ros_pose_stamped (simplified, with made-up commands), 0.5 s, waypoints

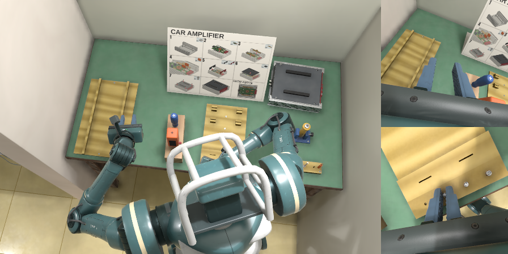R 267 -114 26, 31 -27 -91, -66 -76 0, 7. L 462 163 293, 78 -22 -58, -27 -96 1, 30. Base. Camera -94 101 1539, 34 -10 -93, -33 -94 -2
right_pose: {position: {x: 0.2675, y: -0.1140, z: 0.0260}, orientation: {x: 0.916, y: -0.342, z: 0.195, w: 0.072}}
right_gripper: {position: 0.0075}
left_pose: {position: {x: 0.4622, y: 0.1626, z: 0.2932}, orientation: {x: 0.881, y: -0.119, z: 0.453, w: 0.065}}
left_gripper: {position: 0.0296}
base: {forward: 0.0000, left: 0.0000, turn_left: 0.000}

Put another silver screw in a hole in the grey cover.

right_pose: {position: {x: 0.2694, y: -0.1176, z: 0.0470}, orientation: {x: 0.916, y: -0.342, z: 0.194, w: 0.072}}
right_gripper: {position: 0.0005}
